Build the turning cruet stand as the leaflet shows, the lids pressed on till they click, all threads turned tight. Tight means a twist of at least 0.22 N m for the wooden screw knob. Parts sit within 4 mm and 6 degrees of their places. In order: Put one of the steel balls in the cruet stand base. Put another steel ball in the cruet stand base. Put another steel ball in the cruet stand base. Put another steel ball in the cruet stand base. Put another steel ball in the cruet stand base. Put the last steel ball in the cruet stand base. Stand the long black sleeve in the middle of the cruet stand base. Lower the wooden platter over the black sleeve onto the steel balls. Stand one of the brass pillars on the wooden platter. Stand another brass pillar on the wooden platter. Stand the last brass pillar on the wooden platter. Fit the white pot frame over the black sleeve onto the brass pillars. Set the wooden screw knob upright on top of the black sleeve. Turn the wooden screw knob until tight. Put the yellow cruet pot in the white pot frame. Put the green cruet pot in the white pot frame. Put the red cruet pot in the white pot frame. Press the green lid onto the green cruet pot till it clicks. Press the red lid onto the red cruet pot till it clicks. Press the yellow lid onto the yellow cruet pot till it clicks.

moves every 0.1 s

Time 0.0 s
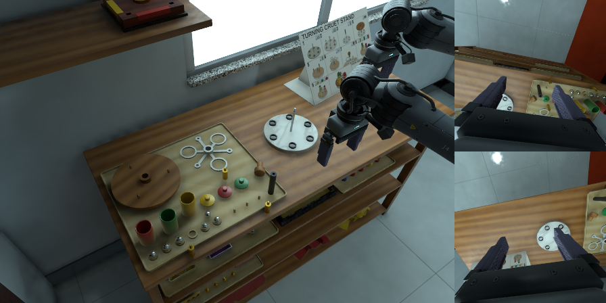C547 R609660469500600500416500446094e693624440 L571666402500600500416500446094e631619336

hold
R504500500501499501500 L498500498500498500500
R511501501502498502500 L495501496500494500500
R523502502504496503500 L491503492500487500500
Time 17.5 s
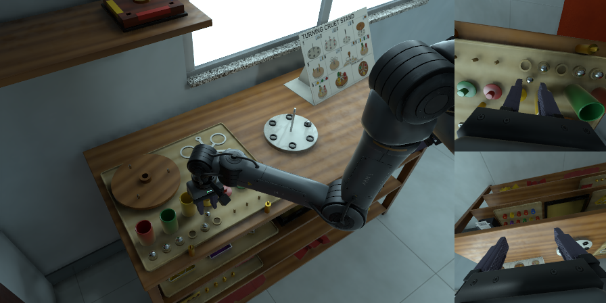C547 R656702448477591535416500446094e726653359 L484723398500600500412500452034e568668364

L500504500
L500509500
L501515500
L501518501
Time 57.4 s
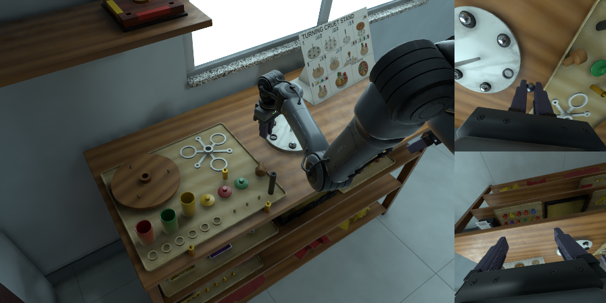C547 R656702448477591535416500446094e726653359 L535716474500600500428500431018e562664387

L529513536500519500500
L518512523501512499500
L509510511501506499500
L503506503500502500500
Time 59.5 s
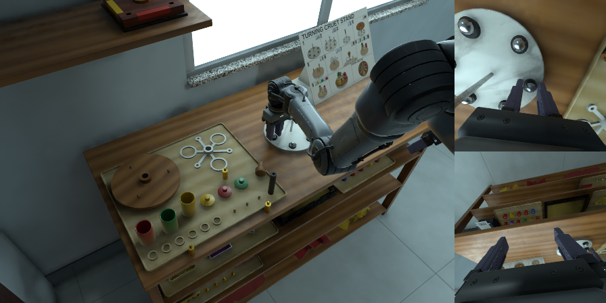C547 R656702448477591535416500446094e726653359 L542728483499600500417499444031e567660397

L500494500
L500487499
L499478496501500500500
L498473491501499500503
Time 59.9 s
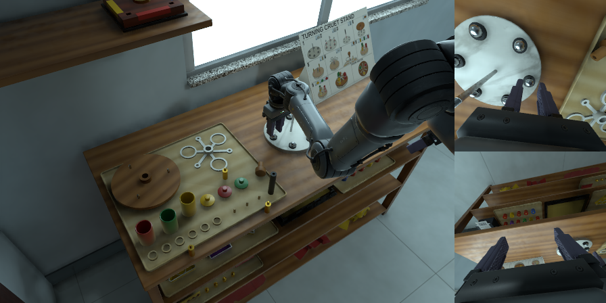C547 R656702448477591535416500446094e726653358 L542721482499600501417500444031e566661395

L497475477501498501500
L495480462502497502507
L494483450503497502500
L493483446503497502500
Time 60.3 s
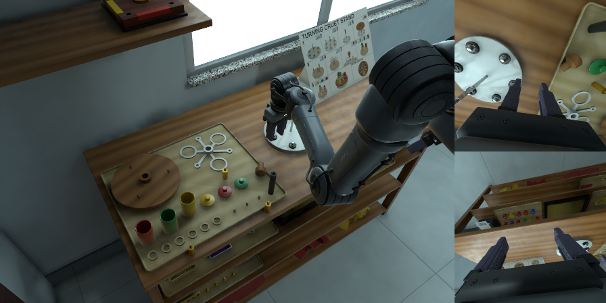C547 R656702448477591535416500446094e726653358 L540712464496600505420500440038e564666378

L493483445503496502500
L492485445503496503500
L492488443503496503500
L492490444503496503500
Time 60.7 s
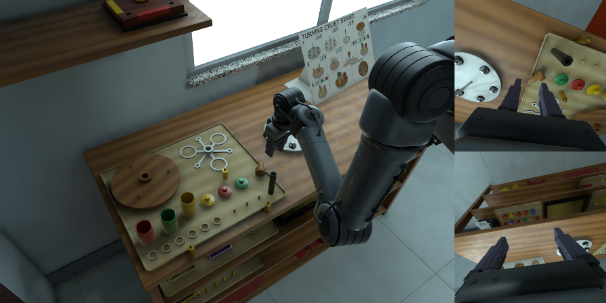C547 R656702448477591535416500446094e726653358 L537705439492599510424500436038e564666352

L494494450503496502500
L495498458502497502500
L496501472501498502500
L497503484
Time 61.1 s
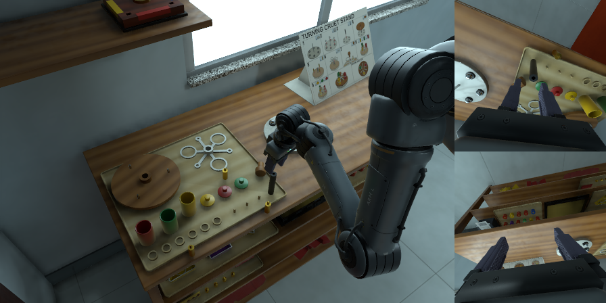C547 R656702448477591535416500446094e726653358 L535704423488599513426500433038e571662334

L499502494500499500500
hold
L499500500
hold
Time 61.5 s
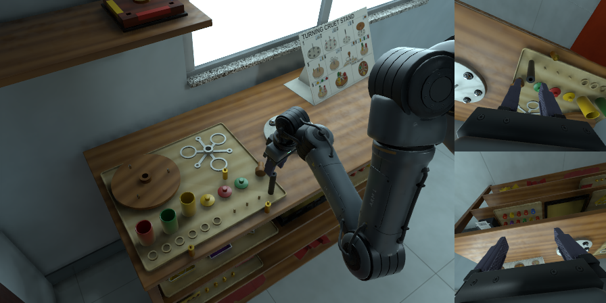C547 R656702448477591535416500446094e726653359 L535704422488599513427500432038e572662333

L500501500
L501505500
L501511500
L501518500
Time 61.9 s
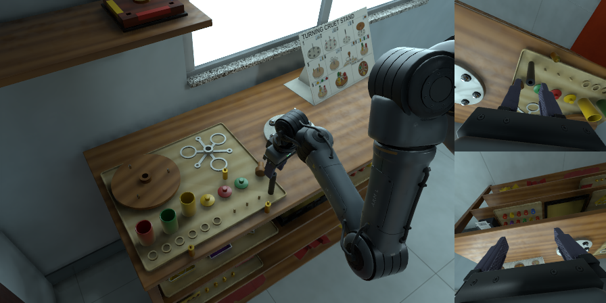C547 R656702448477591535416500446094e726653359 L535708422488599512427500432038e574662333

L500522500501500501500
L500523500
L500521499500500500500
L500516500
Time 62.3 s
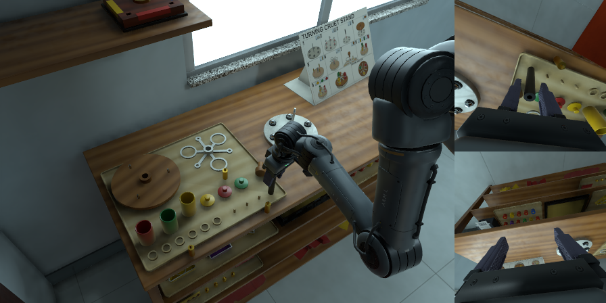C547 R656702448477591535416500446094e726653359 L535718422488598513427500432038e581662335

L500512500500500500462
L500507500
hold
hold
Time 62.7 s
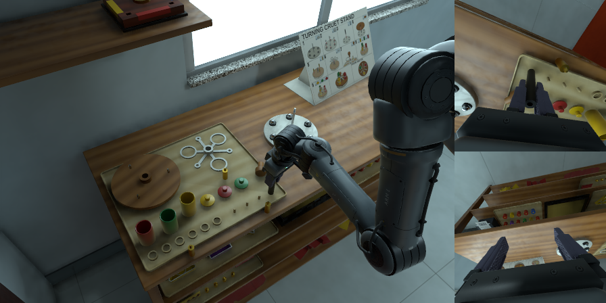C547 R656702448477591535416500446094e726653359 L535720422488598513427500432019e584662336

hold
hold
L500498500
L500493500
L500487500
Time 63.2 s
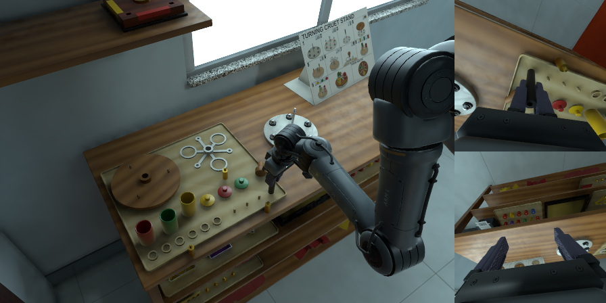C547 R656702448477591535416500446094e726653359 L535719422488598513427500432019e583662336

L501477504
L503470511
L508471526
L513475539
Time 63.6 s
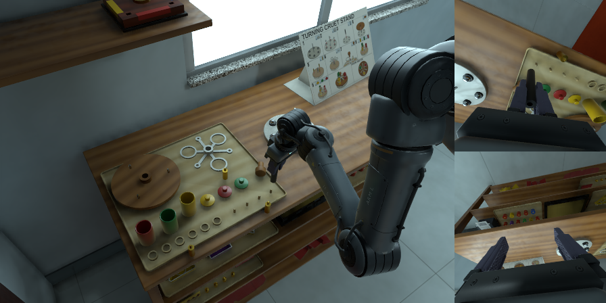C547 R656702447477591535416500446094e726653358 L537707428488598513427500432019e568663336

L516476547500499500500e456506540
L518475550e466505550
L518476551500499499500e478504555
L519478552500499499500
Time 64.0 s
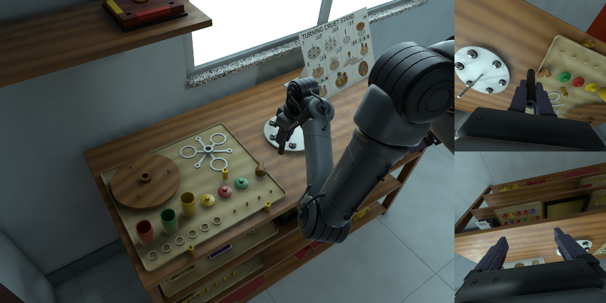C547 R656702448477591535416500446094e726653359 L544697449487598512428499431019e552665357

L519480553
L519481553501499499500
L519482553501498499500
L519484553
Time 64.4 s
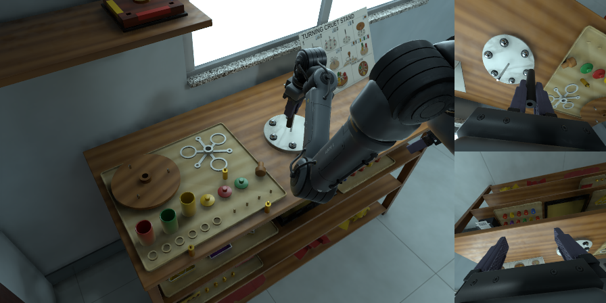C547 R656702448477591535416500446094e726653359 L553688473488599512429500429019e552663382

L517488548500499500500
L515493540
L510498527
L506501515
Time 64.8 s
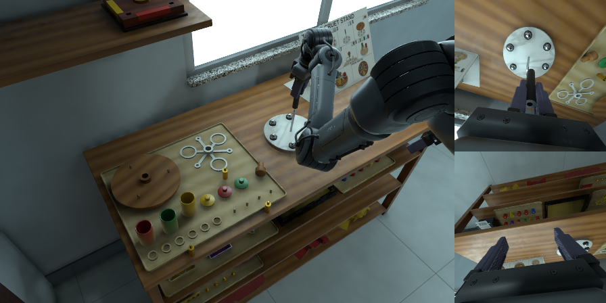C547 R656702448477591535416500446094e726653359 L559685491488599512430500429019e556658400

L502501506
hold
L500500500
hold
L500501500
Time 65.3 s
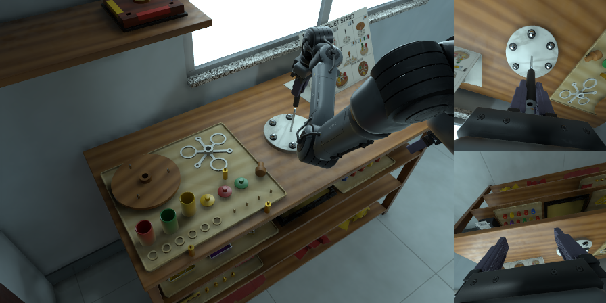C547 R656702448477591535416500446094e726654358 L560685493488599512430500429019e557657401

L500503500
L500505500
L500505500500499501500
L500505500
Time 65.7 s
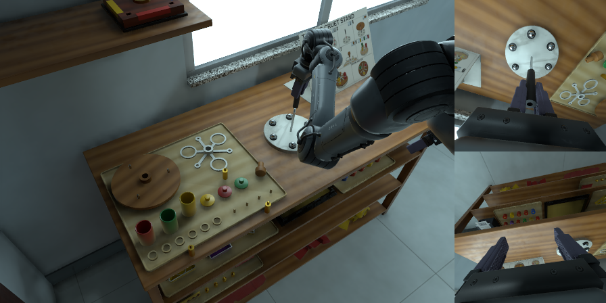C547 R656702448477591535416500446094e726654358 L560687493487598512430500428019e557658401

L500505500
L500506500
L500506500
L500505500
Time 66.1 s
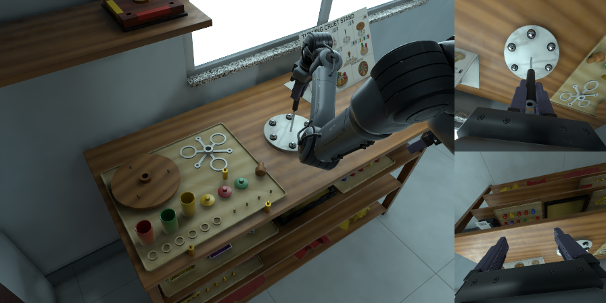C547 R656702448477591535416500446094e726654358 L560690493487598512431499428019e558658400

L500505500
L500504500
L500503500
L500501500
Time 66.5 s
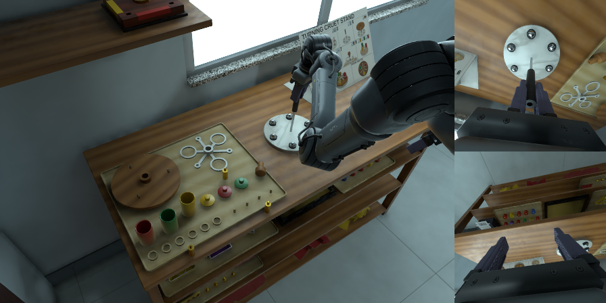C547 R656702448477591535416500446094e726654358 L560691493487598512430499428019e558658400

hold
hold
L500506500
L500513500
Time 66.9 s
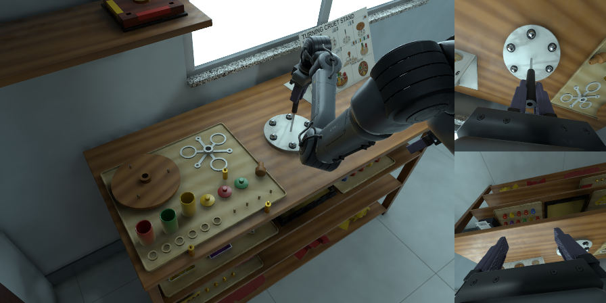C547 R656702448477591535416500446094e726654358 L559693493487598512431499428019e559659400

L501523500
L501537499
L501544498
L500534499
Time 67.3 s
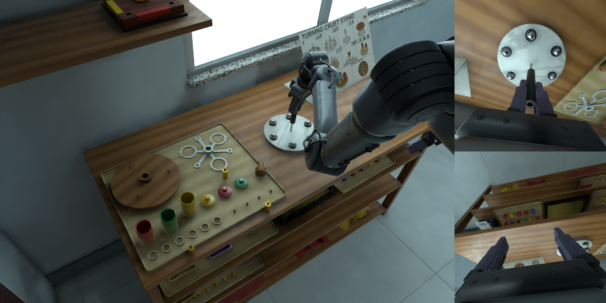C547 R656702448477591535416500446094e726654358 L560707493486598512430499428019e562660397

L500529500
L501525500
L500518500
L500511500
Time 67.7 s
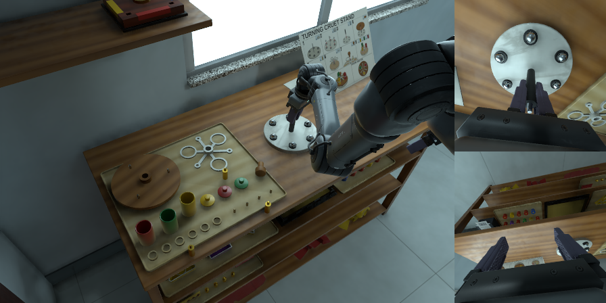C547 R656702448477591535416500446094e726654358 L560717493487598512430499428019e566661397

L500505500
hold
hold
L500501500500500500512
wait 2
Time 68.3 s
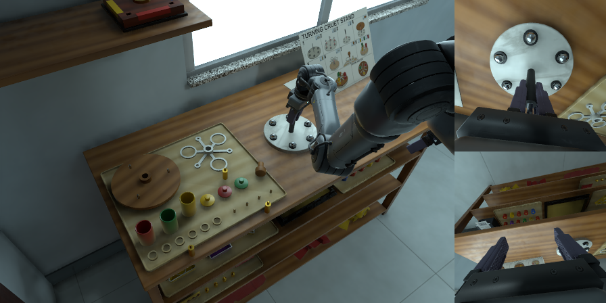C547 R656702448477591535416500446094e726654358 L560717493487598512431499428024e566661397

hold
L500498500
L500492500
L500484500
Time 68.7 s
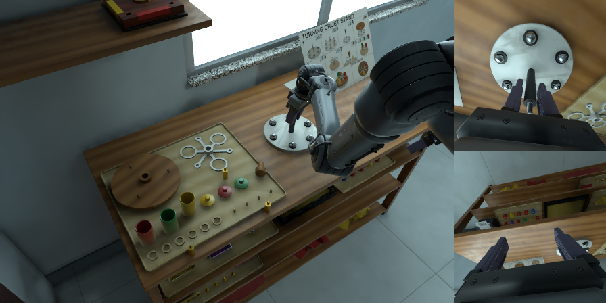C547 R656702448477591535416500446094e726654358 L560716493487598512430499428031e566661397

L500471500
L499460500
L495461498
L488468495500499500500
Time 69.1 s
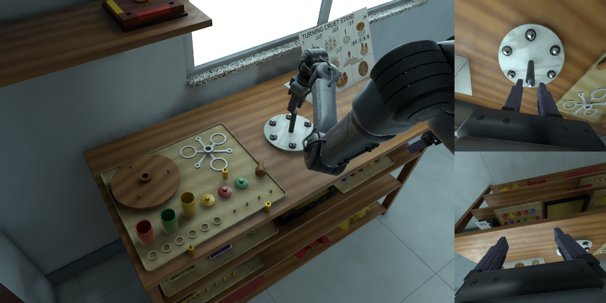C547 R656702448477591535416500446094e726654358 L559701492487598512431500428031e561660397

L473483487500497500500
L458496480500495500503
L449505475499494500500
L444509473499494500506
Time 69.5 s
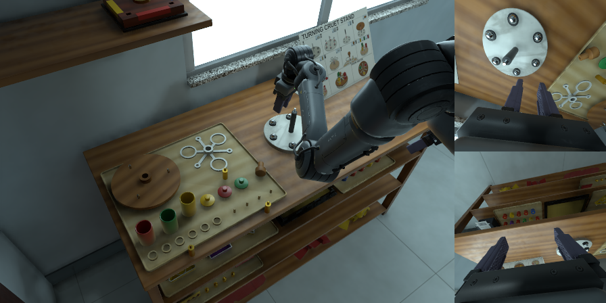C547 R656702448477591535416500446094e726654358 L542697484486598511436499424031e555661391

L442510473500494500500
L443511472500493500503
L443511473500493500500
L442511473500493500503
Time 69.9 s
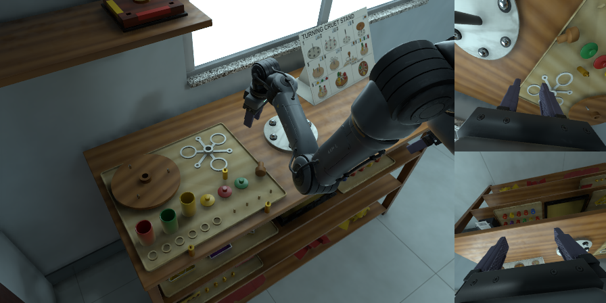C547 R656702448477591535416500446094e726654358 L516702472486599510444500417040e553663383

L442511472500493501500
L443510473500494501503
L443510473500494500500
L443510473500493500503
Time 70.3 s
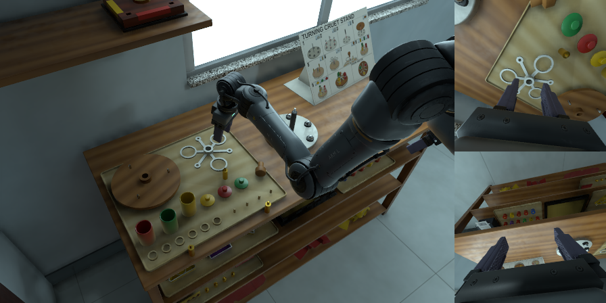C547 R656702448477591535416500446094e726654358 L491707459485599508452500412046e551663383

L442510473500493501500
L442510473500493501503
L443510473500493501500
L443510473500494500503
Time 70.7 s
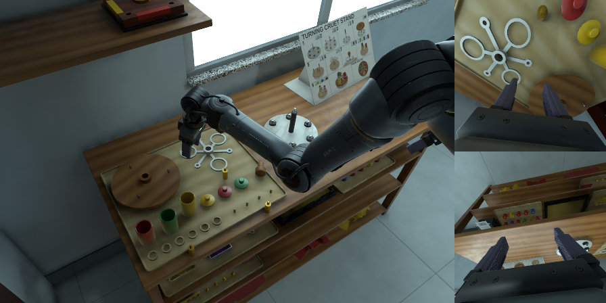C547 R656702448477591535416500446094e726654358 L465711446484598507462500408052e543659386

L443510473500494500500
L443510474500493501500
L447509475500494501500
L454507478500495501503
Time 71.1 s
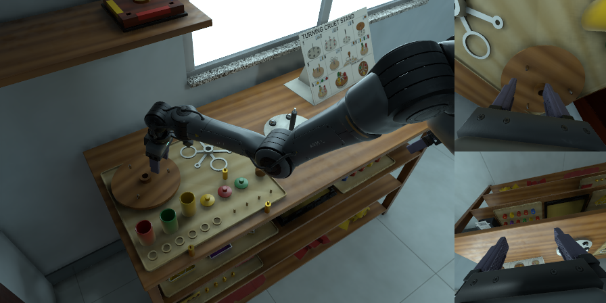C547 R656702448477591535416500446094e726654358 L440716434484599505471500404055e529651390

L467505485500496500500
L480503492500497500500
L491501496
hold
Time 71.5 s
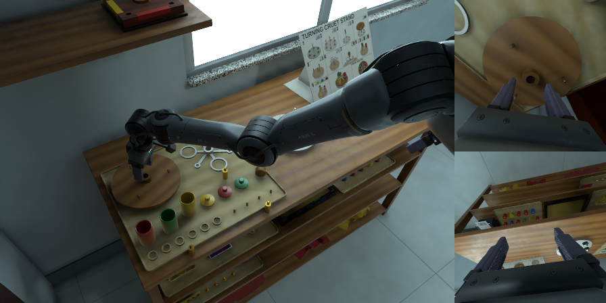C547 R656702448477591535416500446094e726654358 L430718430484599505475501403058e520643391

hold
hold
L500504501
L500509501499500501500
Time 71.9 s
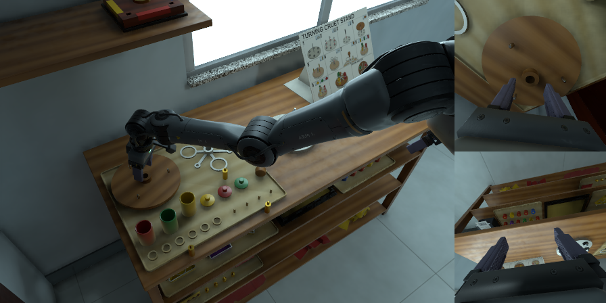C547 R656702448477591535416500446094e726654358 L430719430484599505475500403058e520643391

L501514501
L501518501
L500516500
L500510500500500500460
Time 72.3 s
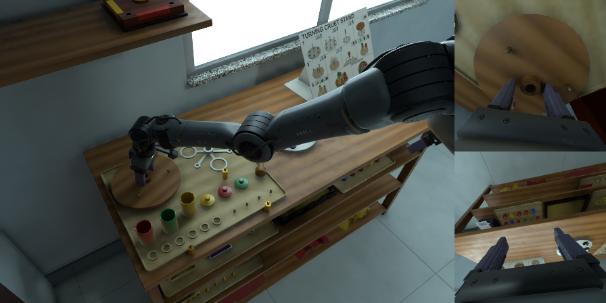C547 R656702448477591535416500446094e726654358 L431725430483598504475499403058e517640393

L500505500500500500460
L500502500500500500460
hold
L500500500500500500460
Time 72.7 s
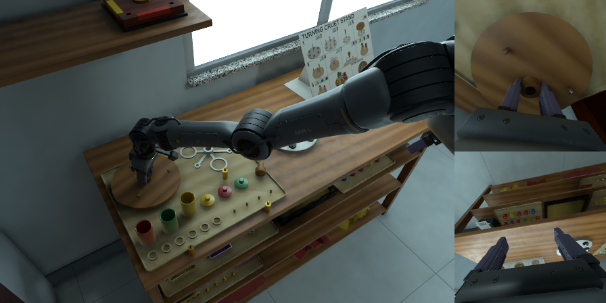C547 R656702448477591535416500446094e726654358 L430727430483598504475499403037e516640393

L500500500500500500490
L500499500500500500490
L500493501500500500490
L501485501
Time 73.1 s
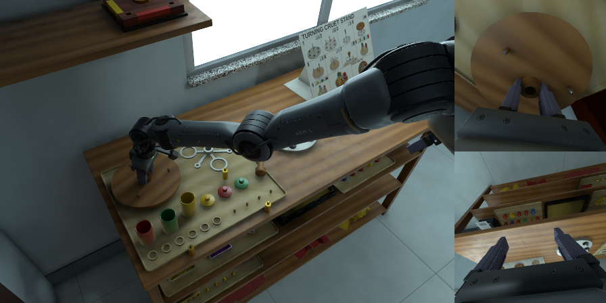C547 R656702448477591535416500446094e726654358 L431725430483598504475499403037e517640393

L507475504500501500500
L517469509500502500500
L533469516500503500500
L546472522500505500500
